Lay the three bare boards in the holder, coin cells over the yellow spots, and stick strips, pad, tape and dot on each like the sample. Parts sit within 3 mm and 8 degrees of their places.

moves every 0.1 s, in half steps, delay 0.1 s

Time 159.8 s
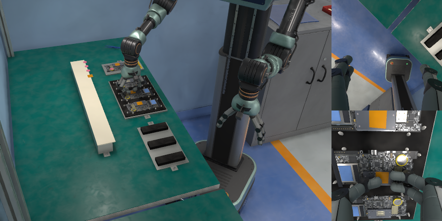C538 R470748602497600499409497459014t500483631i512513630m488514631e507665669 L572701483500600500413500549126t500575645i512426647m488426647e609667548

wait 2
Rt500494499i500508500m500507500
R504496501
R506496500500506498500
R509498502501512496500
R507498502501514496500
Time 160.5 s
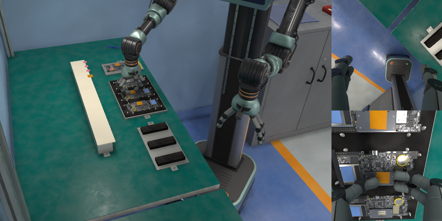C538 R471748602498600499408498461025t500478629i512520631m488520631e507665669 L572701483500600500413500549126t500575645i512426647m488426647e609667548

R506498500501512498500
R506498500
R506498500500502500500
hold
hold
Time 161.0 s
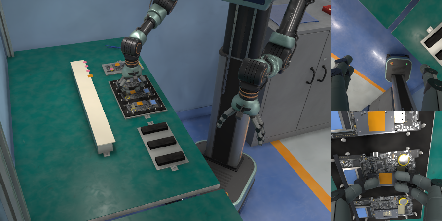C538 R472748602500600500405500468026t500478629i512521631m488521631e507665669 L572701483500600500413500549126t500575645i512426647m488426647e609667548

hold
R502500501
R502502501
R502504501
R500504502
hold
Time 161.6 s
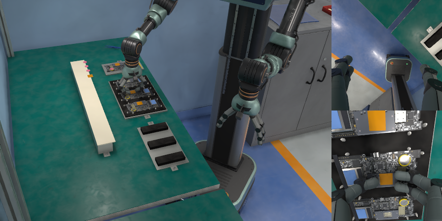C538 R472749602500600500405500468026t500478629i512521631m488521631e508665669 L572701483500600500413500549126t500575645i512426647m488426647e609667548

R502502501
R502500501
hold
Rt500506500i500495500m500495500
hold
Rt500506500
Rt500499500i500495500m500495500
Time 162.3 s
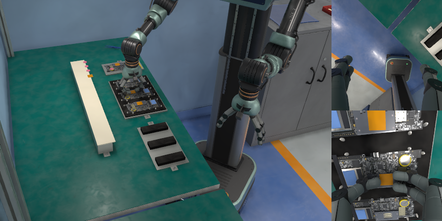C538 R472749602500600500405500468019t500482629i512517630m488517630e508665668 L572701483500600500413500549126t500575645i512426647m488426647e609667548

R500498500i500499500m500499500
Rt500500499m500499499
hold
Rt500502499i500499499m500499499
hold
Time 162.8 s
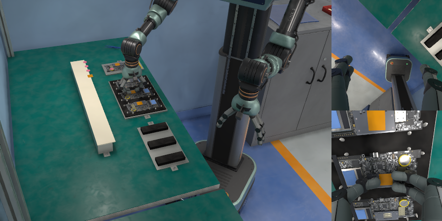C538 R472749602500600500405500468018t500481629i512516630m488516630e508665668 L572701483500600500413500549126t500575645i512426647m488426647e609667548

Rm500499500
Rt500501500i500499500
Rt500501500
Rt500504501i500496501m500496501
Rt500505501
Ri500496501m500496501
Rt500504500i500495500m500495500
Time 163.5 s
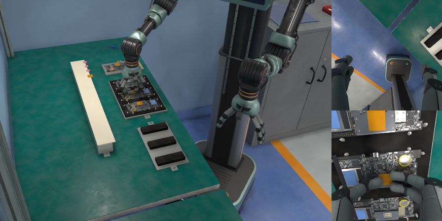C538 R472749602500600500405500468009t500486629i512512631m488512631e508665668 L572701483500600500413500549126t500575645i512426647m488426647e609667548

R500498502496500499500t500504500i500495500m500495500
R500498502491500496500t500504500i500495500m500495500
R501496504486500495500t500504500i500495500m500495500
R501496504486500495500t500504500
R503496503484500496500t500500499i500499500m500499500
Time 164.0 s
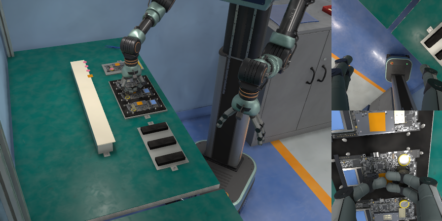C538 R472749602503600493405500468000t500491630i512505631m488505631e506663671 L572701483500600500413500549126t500575645i512426647m488426647e609667548

R502496501483500496500t500501499i500498499m500499499
R502496501484500496500t500501499m500499499
hold
Rm500499500
hold
